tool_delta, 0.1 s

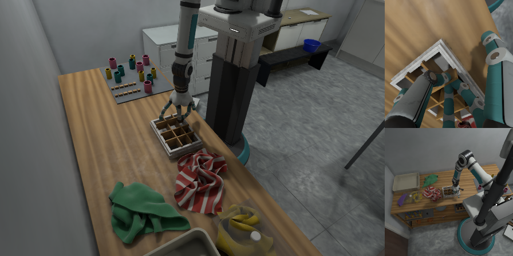R -24 697 829, -1 100 -2, 47 -1 -88, 2, tips 0 -7 145, 89 -29 145, 6 7 146, -6 8 147, -89 -29 145. Base. Camera 769, 3 68 73, 100 -5 0

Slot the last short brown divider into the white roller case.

R500500505501499500507t499521484i500500500m487481483r511487490l500500500 B500500500
